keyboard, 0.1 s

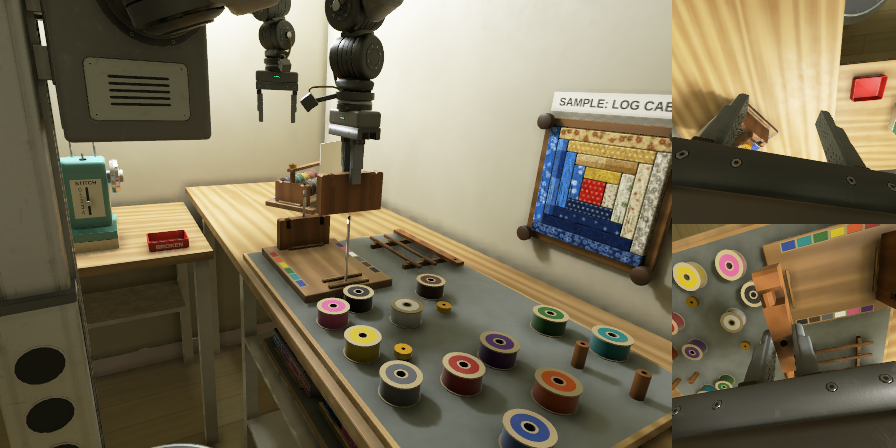R 35 154 773, 1 100 -1, -46 1 89, 19. L -159 81 1183, 0 100 0, -99 0 -15, 76. Base. Camera 1206, 1 31 95, 100 -4 0

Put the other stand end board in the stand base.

R> f2 x19
